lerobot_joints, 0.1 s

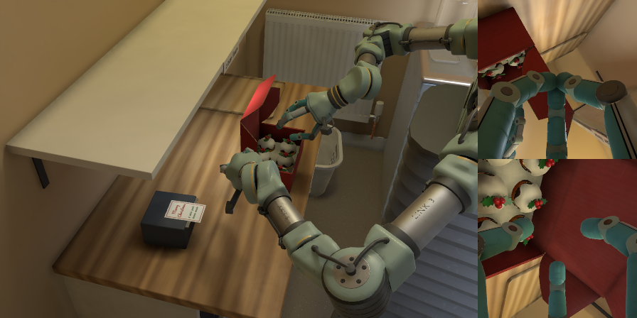R joints 68 23 -91 124 51 -103 130, 513 5 155, 72 25 -65, 68 -5 73, 52, tips 0 -34 146, 29 17 146, -29 17 146. L joints 40 62 -51 108 92 -37 -103, 552 227 162, 57 -64 -52, 77 64 7, 0, tips 0 7 146, 6 -5 147, -7 -5 146. Torso joints 470. Base. Camera 151 979 886, 36 -68 -64, -88 -47 1
{"right_j1.pos": 68.4, "right_j2.pos": 23.3, "right_j3.pos": -91.2, "right_j4.pos": 124.2, "right_j5.pos": 51.4, "right_j6.pos": -103.3, "right_j7.pos": 130.0, "right_grip.pos": 37, "right_thumb_x.pos": 0.0, "right_thumb_y.pos": -34.3, "right_thumb_z.pos": 146.3, "right_index_x.pos": 29.3, "right_index_y.pos": 16.9, "right_index_z.pos": 146.1, "right_middle_x.pos": -29.4, "right_middle_y.pos": 16.9, "right_middle_z.pos": 146.2, "left_j1.pos": 39.7, "left_j2.pos": 61.8, "left_j3.pos": -50.9, "left_j4.pos": 108.5, "left_j5.pos": 91.6, "left_j6.pos": -37.2, "left_j7.pos": -102.6, "left_grip.pos": 0, "left_thumb_x.pos": 0.0, "left_thumb_y.pos": 6.5, "left_thumb_z.pos": 145.9, "left_index_x.pos": 6.0, "left_index_y.pos": -5.1, "left_index_z.pos": 146.7, "left_middle_x.pos": -7.1, "left_middle_y.pos": -5.2, "left_middle_z.pos": 145.9, "t1.pos": 469.6, "forward.pos": 0.0, "left.pos": 0.0, "turn_left.pos": 0.0}

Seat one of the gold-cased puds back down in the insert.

{"right_j1.pos": 69.6, "right_j2.pos": 22.0, "right_j3.pos": -87.2, "right_j4.pos": 121.5, "right_j5.pos": 64.4, "right_j6.pos": -105.3, "right_j7.pos": 135.7, "right_grip.pos": 37, "right_thumb_x.pos": 0.0, "right_thumb_y.pos": -34.5, "right_thumb_z.pos": 146.3, "right_index_x.pos": 29.7, "right_index_y.pos": 17.0, "right_index_z.pos": 146.2, "right_middle_x.pos": -29.8, "right_middle_y.pos": 17.1, "right_middle_z.pos": 146.3, "left_j1.pos": 36.8, "left_j2.pos": 64.1, "left_j3.pos": -51.0, "left_j4.pos": 113.6, "left_j5.pos": 89.9, "left_j6.pos": -35.6, "left_j7.pos": -104.3, "left_grip.pos": 0, "left_thumb_x.pos": 0.0, "left_thumb_y.pos": 3.7, "left_thumb_z.pos": 144.2, "left_index_x.pos": 1.7, "left_index_y.pos": -2.0, "left_index_z.pos": 144.0, "left_middle_x.pos": -2.4, "left_middle_y.pos": -4.1, "left_middle_z.pos": 144.0, "t1.pos": 469.6, "forward.pos": 0.1, "left.pos": -0.2, "turn_left.pos": 0.0}
